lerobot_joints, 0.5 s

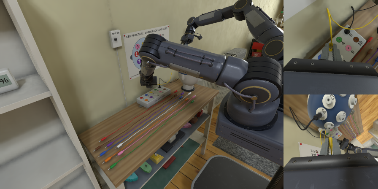R joints 23 50 24 54 -3 82 -58, 600 -243 282, -4 58 -82, -77 50 39, 10. L joints 13 70 24 72 -20 17 -46, 674 49 97, 42 -51 -75, -77 -64 0, 10. Torso joints 555. Base. Camera -1 703 577, 66 -56 -50, -68 -73 -9
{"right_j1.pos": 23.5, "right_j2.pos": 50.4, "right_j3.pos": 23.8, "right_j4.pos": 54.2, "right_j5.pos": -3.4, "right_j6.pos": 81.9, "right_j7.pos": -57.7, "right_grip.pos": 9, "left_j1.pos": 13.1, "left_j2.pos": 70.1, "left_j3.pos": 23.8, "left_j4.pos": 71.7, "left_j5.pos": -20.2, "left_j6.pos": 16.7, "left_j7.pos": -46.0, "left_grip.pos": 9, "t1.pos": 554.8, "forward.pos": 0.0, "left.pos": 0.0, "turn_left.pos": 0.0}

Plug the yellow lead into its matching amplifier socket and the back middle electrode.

{"right_j1.pos": 24.3, "right_j2.pos": 50.7, "right_j3.pos": 23.7, "right_j4.pos": 55.6, "right_j5.pos": -3.4, "right_j6.pos": 80.3, "right_j7.pos": -58.5, "right_grip.pos": 0, "left_j1.pos": 13.8, "left_j2.pos": 72.2, "left_j3.pos": 24.4, "left_j4.pos": 71.0, "left_j5.pos": -20.5, "left_j6.pos": 15.2, "left_j7.pos": -46.9, "left_grip.pos": 0, "t1.pos": 554.8, "forward.pos": 0.0, "left.pos": 0.0, "turn_left.pos": 0.0}
